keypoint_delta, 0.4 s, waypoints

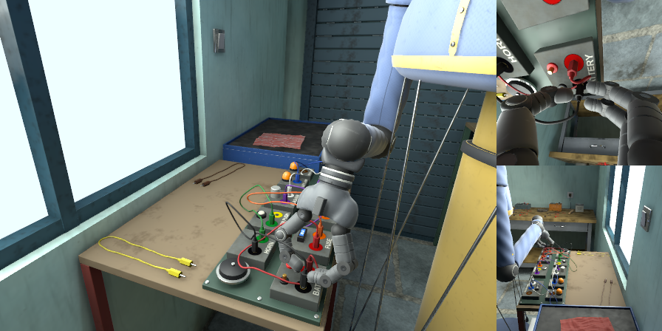R 110 391 447, -28 92 -27, 78 5 -62, 18, tips 0 -21 159, 15 20 160, -15 19 160. Base. Camera 453, 0 36 93, 100 -1 0

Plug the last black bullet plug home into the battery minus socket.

R484488485528514525536510519t500500500i500500500m500500500 B500500500
